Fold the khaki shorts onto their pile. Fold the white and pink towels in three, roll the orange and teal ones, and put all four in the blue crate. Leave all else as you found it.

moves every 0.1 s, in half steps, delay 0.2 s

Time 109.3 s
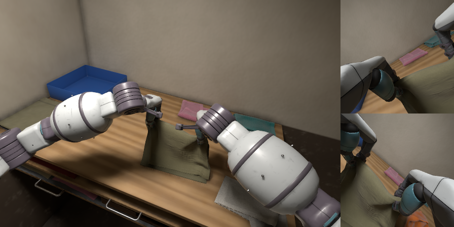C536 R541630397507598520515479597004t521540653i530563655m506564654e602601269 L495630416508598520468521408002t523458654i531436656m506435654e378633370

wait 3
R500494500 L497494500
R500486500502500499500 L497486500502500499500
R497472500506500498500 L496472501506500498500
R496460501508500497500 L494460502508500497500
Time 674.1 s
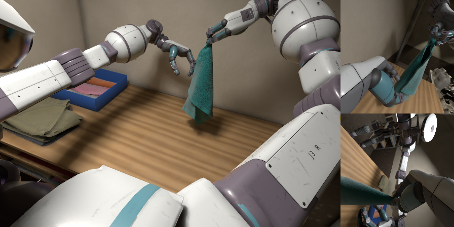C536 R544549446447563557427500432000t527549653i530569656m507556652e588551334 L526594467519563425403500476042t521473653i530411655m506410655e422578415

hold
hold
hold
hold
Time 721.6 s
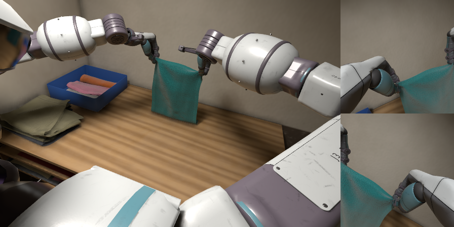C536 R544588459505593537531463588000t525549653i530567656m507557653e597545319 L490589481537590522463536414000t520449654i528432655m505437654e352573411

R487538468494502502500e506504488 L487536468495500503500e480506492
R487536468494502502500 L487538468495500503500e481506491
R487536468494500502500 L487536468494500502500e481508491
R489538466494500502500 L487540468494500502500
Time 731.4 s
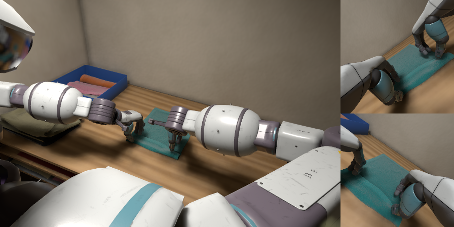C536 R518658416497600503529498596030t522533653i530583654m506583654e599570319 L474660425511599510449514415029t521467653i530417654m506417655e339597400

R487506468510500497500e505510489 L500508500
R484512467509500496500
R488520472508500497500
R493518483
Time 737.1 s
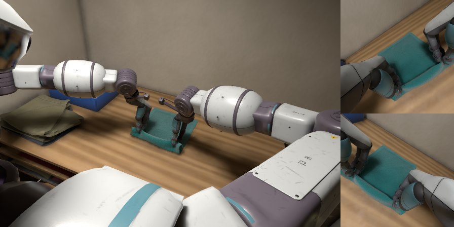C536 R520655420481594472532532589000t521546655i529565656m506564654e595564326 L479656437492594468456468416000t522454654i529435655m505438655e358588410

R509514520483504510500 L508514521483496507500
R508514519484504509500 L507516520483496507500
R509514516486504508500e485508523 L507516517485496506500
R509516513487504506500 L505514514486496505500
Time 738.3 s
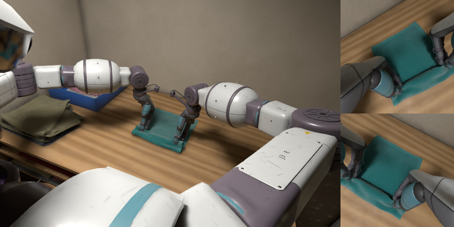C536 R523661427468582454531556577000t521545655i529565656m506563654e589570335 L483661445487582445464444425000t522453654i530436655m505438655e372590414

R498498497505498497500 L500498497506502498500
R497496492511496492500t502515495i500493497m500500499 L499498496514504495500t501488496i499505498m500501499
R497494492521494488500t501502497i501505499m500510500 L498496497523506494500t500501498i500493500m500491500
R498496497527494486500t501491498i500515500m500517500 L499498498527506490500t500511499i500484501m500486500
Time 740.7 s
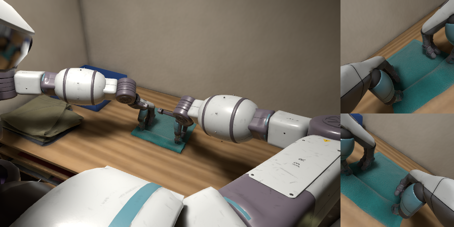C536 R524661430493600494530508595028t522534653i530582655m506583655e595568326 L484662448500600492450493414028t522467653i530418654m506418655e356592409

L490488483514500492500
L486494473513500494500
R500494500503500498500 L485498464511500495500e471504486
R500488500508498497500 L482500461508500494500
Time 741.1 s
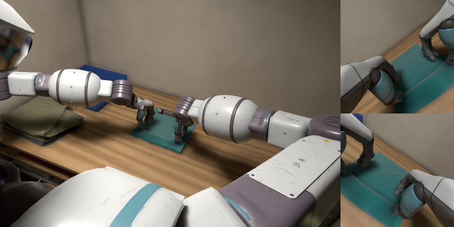C536 R524661430493600494530508595032t521532653i530584655m506585655e595568326 L484658447505600502449505414032t522468653i530416655m506416655e352593407

R500482497514498495500 L482500461508500494500
R499484491517498493500 L482508461508500494500
R493488483515500494500e510502483 L485512464509500496500
R487494475514500495500e508502487 L486514470509500496500
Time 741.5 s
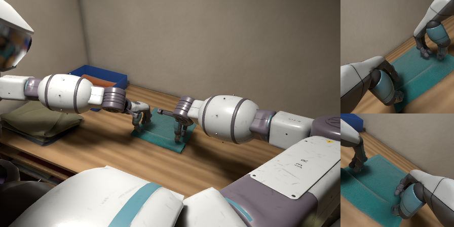C536 R525658430496600499529502596032t521532653i530584655m506585655e596568325 L480657440510599509449513415032t522468653i530416655m506416655e346594404

R484498467512500496500 L492520481
R485502462509500496500 L496526491
R485502462509500496500 L499522498
R483506463509500496500 L500518500
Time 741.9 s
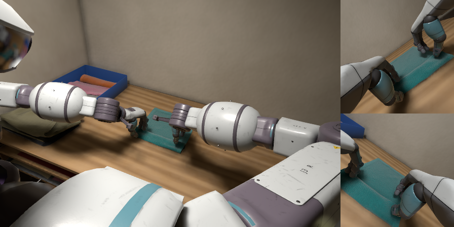C536 R522656425499599510529490595032t521532653i530584655m506585655e598569321 L478660434513598515450520416032t522468653i530416655m506416655e341598401

R484512467509500499500
R486516470509500499500e505516489
R492522481e500514497 Le501494502
R497524492 Lm500500499
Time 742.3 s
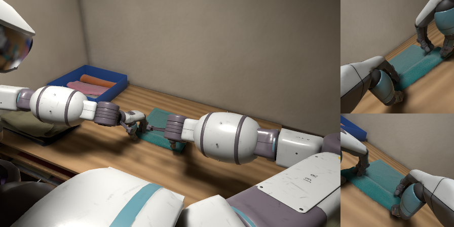C536 R519657418501598517529483594032t521532653i530584655m506585655e600573317 L478664433513598515450520416032t522468653i530416654m506416655e341600400

R499522498
R499518498
hold
hold
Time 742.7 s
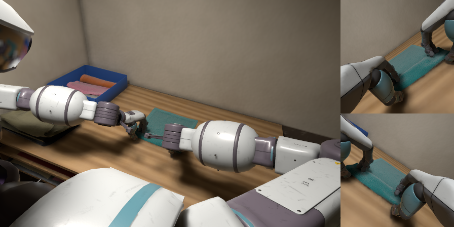C536 R518661416502598520529480594032t521532653i530584655m506585655e600576317 L478664433513598515450520416032t522468653i530416654m506416654e342599400

hold
Rm500499499 Lm501500501
hold
R500504500 L500504500
R500506500 L500506500
hold
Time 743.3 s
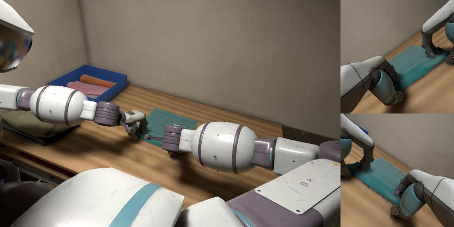C536 R518663416502598520529481594032t521532653i530584655m506584654e600577317 L478664433513598515450519416032t522469653i530416654m506416655e342599400

hold
R501502502t500501500i500498500 L501504502t500499500i500501500m499502500
R502502503t500504500i500495500m500496500 L502504503t500495500i500505500m499505500
R503500508 L503502505
R503500508t500504500i500495500 L503502508i500505500m500506500
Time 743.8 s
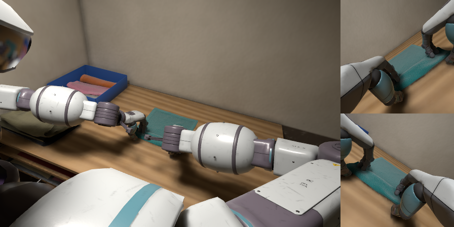C536 R518663416502598520529481594031t521532653i530584655m506584654e599577317 L478664433513598515450519416031t521468653i530416654m506417655e342600400

R502500506t500503500i500495500m500496500 L503500508t500496500i500505500m500506500
R503498505t500503500i500495500m500497501 L503500508498500501500t500496500i500505500m500505500
R505498507497500500500t500503500i500495500m500497501 L503500508i500505500m500506500
R503498508t500504500i500494500m500496501 L503500508498500501500t500496500i500505500m500506500
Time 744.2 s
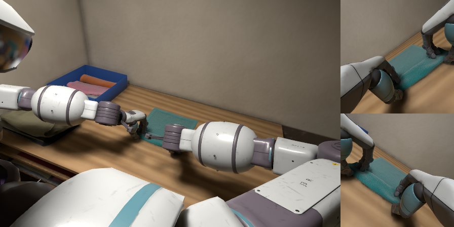C536 R519663417502598520529481594021t522537653i530578655m506579654e599577317 L478664435513598515450519416019t522463653i530423655m506423655e342600401

R503498508497500502500t500504500i500494500m500495500 L502498506496500501500t499496500i500505500m500506500
R503498508497500502500t500504500i500494500m500495500 L503498508t499495500i500505500m500506500
R503498508496500501500t499505500i500493499m500495500 L503498508497500502500t499495500i500506500m500506499
R503498508496500501500i500492499m500495500 L502500506497500502500t500495500i500506500m500506500
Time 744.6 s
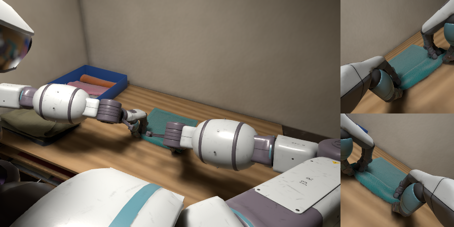C536 R519662418501598518529483594012t522540653i530572655m506573654e599576318 L479663436512598513449517415010t522459653i530428655m506429655e343599401

R503498505496500501500t499504500i500492499m500495500 L500500507497500502500t500495500i500506500m500506500
R502500503496500501500t500501499i500493499m500494499e497488507 L501500504495500503500t499494499i500507499m500506499
R501500502i500493498m500494499 Lt499493499i500507499
Rm500493499 Lt500493498
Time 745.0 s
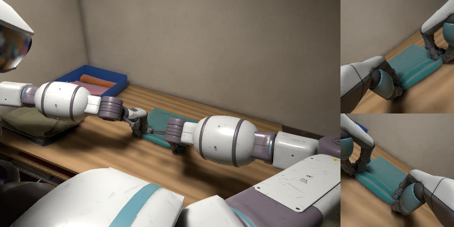C536 R520662419501599515529486595007t522541654i530567656m506569655e599575318 L479663437511599511449515415001t522455654i530434656m505435656e344598402

Rm500494499 Lt500488497i499508497m501505498
Rt499506499i499498499m500499499 Lt501483495i499510496m501507497
Rt499510498i499495499m500499499
Rt500514496i499492497m501498498
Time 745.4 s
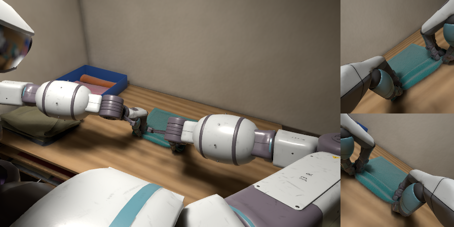C536 R520662419501599514529486595003t523539654i530563655m506563655e599574319 L479663437510599510449513415000t522456655i530437655m505437655e345597403

Rt500514496 Li499509497
Ri500490496m500496498
Rm500497499
R501500502
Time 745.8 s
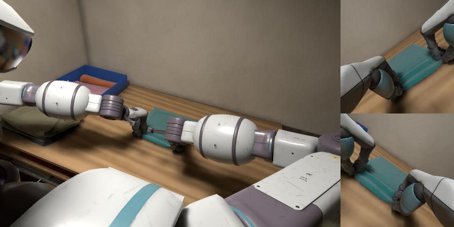C536 R520662419501599514529486595000t522542653i530561654m506563654e599574319 L479663437510599510449513415000t522456655i530437655m506438655e345597403

R501498502497500502500t501515496 L500500503498500501500
R501496504494500502500m500498499 L501496504495500503500
R503492508490500503500 L503492508492500506500
R504490509486500505500 L504488509487498506500e518478514
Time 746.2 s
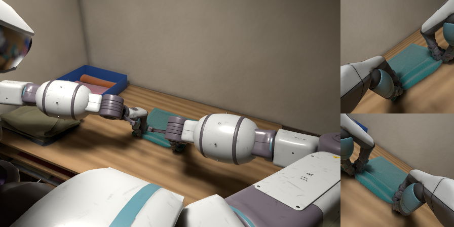C536 R520661419500599513529488595000t522542654i531559654m506562653e599573319 L479662437509599509449512415000t522456655i530437655m506438655e345597403

R505486511483500507500t501515496m500497499 L506486513484498509500t501482494e522474517
R505486514482500506500 L508484514483500510500e524474517
R507486517482502506500i499494498 L508486514481500508500e526478516
R506490515481502508500i499494498 L508488514481498508500
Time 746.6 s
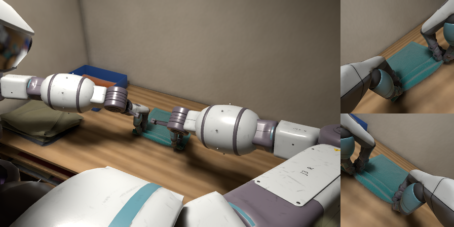C536 R521659421497600502529499596000t521542654i530559654m506561653e598569321 L480660439504600499449501414000t522456654i530437655m506439655e348593406

R508488519483502510500t501516496 L508490519483498507500
R509490520483502510500 L509490520483496507500
R509494520483504510500 L508494519481496508500t501482495
R509494520483504510500m501496499e486486522 L509496520481496508500
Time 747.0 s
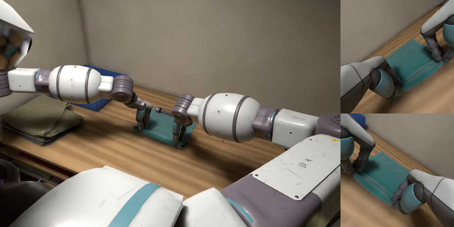C536 R522657423492599491530511595000t521543654i530560654m505561654e596565324 L481658441499599488450489414000t522456654i530437655m506439655e353590409

R509498520484504509500 L509498523483496507500
R511500522484504509500 L509502520482496506500
R509506520481504508500t502516495 L508504521482496506500i499510496
R511506522481504508500 L511506522481496508500
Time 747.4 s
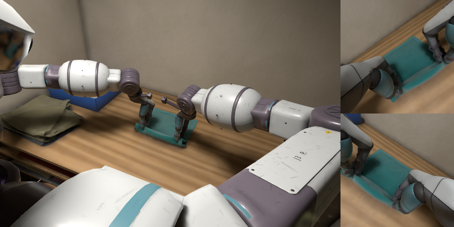C536 R523656428484596477531527591000t521543654i530560654m506561654e594563328 L483657445494596473454473415000t522456655i530437655m506439655e360588411

R509508520484504509500 L509508523481496508500
R512510521484504509500 L509510520483496507500
R511510519484504509500 L507510520483496507500e535498507
R507512517484504509500 L507510517483496504500e536498506
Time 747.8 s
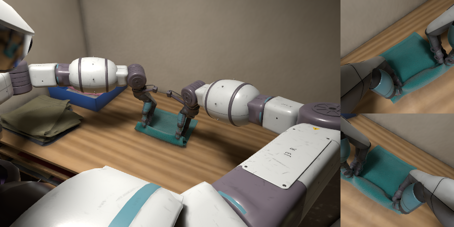C536 R525657431478592467532539587000t521543654i530560654m506561654e590565333 L485658449490592461458461418000t522455655i530436655m506439655e368589414

R508512514486506508500 L504512517485496506500
R505510511489504505500 L504512512488496504500
R505510507492502503500 L505510507492498503500
R502506503495502503500 L502504503497498502500
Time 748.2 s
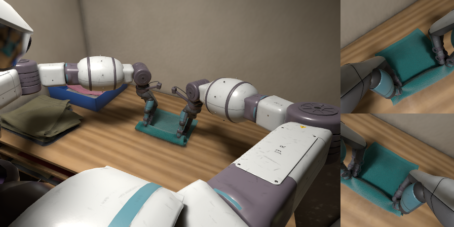C536 R527659435470585457532552580000t521543654i530560654m506561654e586567337 L486660452488585449463448423000t522455655i530436655m506439655e375589415

R500500503498500501500 L500500500498500501500
hold
hold
hold
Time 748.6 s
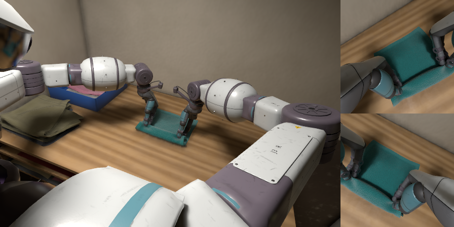C536 R527660435469583454531555578000t521543654i530560654m506561654e585569339 L486661453487583446464445424000t522455655i530436655m506439655e378589415

R499500496502500499500t501514496i499494498m500497499 L499500498503500500500t501484495i499510496m500503498
R497498492506498498500t501507497i499503500m500505499 L498500494506502498500t500493497i500501499m500495500
R498496494511498495500t501496499i500516501m500514500 L498498494512502496500t500505498i500488500m500486500
R499496498514496492500t501491499i500521502m500520501 L499500498515504494500t500511499i500484500m500479501
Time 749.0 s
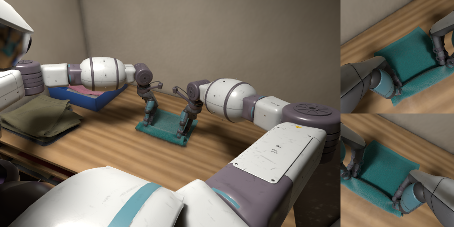C536 R527660435470584455532554578000t521543654i530560654m506561654e585569339 L486661453487584447463446424000t521455654i530436655m506439655e378589415

R500498503519496489500t500488500i500521499m500517500e511482487 L501498502521504492500t500513500i500480501m500484500
R500500503522494487500t500492500i500512499m500510500 L502500503525506490500t500509500i500490499m500491500
R500500503524494488500i500504499m500503500 L502498503525506490500i500497499
R500500503520496491500 L501500502521504492500
